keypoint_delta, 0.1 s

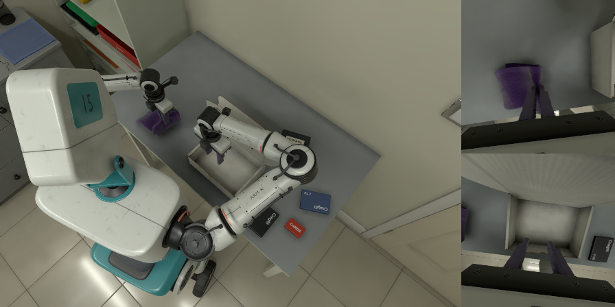R -60 998 465, 0 100 0, 74 0 -68, 50. L -275 1052 657, 0 100 0, 72 0 -69, 9. Base. Camera 1932, 0 90 43, 100 0 0

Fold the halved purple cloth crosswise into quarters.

L520525480499500503505500497 B500500500
